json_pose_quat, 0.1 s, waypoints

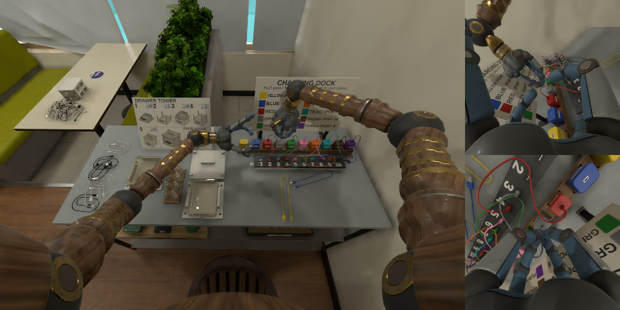R 787 -272 133, 0 0 -100, 99 -10 0, 1, tips 0 -9 178, 11 3 179, -3 11 179, -14 -3 180. L 699 -103 208, 0 -100 0, -100 0 0, 40, tips 0 30 163, 146 0 157, 0 -30 163, -146 0 157. Base. Head 0 54. Camera 112 -1 886, 58 0 -81, 0 -100 0
{"right": {"position": [0.787, -0.272, 0.133], "rotation": [0.001, 0.743, 0.670, 0.000], "gripper": 0.001, "thumb": [0.000, -0.009, 0.178], "index": [0.011, 0.003, 0.179], "middle": [-0.003, 0.011, 0.179], "ring": [-0.014, -0.003, 0.180]}, "left": {"position": [0.699, -0.103, 0.208], "rotation": [0.501, 0.498, -0.502, 0.500], "gripper": 0.040, "thumb": [0.000, 0.030, 0.163], "index": [0.146, 0.000, 0.157], "middle": [0.000, -0.030, 0.163], "ring": [-0.146, 0.000, 0.157]}, "base": [0.000, 0.000, 0.000], "head": [-0.002, 0.942]}

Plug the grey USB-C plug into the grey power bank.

{"right": {"position": [0.785, -0.272, 0.127], "rotation": [0.006, 0.716, 0.698, 0.018], "gripper": 0.000, "thumb": [0.000, 0.000, 0.173], "index": [-0.005, 0.000, 0.170], "middle": [0.000, -0.004, 0.170], "ring": [0.005, 0.000, 0.170]}, "left": {"rotation": [0.503, 0.499, -0.500, 0.498], "index": [0.147, 0.000, 0.157], "middle": [0.000, -0.030, 0.162], "ring": [-0.146, 0.000, 0.158]}, "head": [0.000, 0.955]}
